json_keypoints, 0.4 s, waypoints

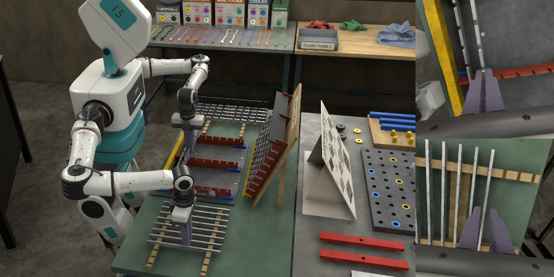R 416 -455 57, 0 0 -100, -8 -100 0, 18. L 340 33 80, 1 1 -100, 100 -8 1, 5. Base. Camera 643 -1403 1082, -13 83 -54, 99 14 -2
{"right": {"points": [416.0, -455.3, 177.5, 417.5, -436.5, 57.5, 414.4, -473.9, 57.5]}, "left": {"points": [339.7, 31.8, 199.8, 352.6, 31.9, 79.9, 328.1, 33.8, 79.8]}, "base": [0.0, 0.0, 0.000]}

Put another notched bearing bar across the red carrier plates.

{"right": {"points": [415.9, -455.3, 177.5, 417.3, -436.6, 57.5, 414.2, -474.0, 57.5]}, "left": {"points": [341.4, 33.6, 192.6, 350.5, 32.2, 72.5, 330.6, 33.7, 72.7]}}
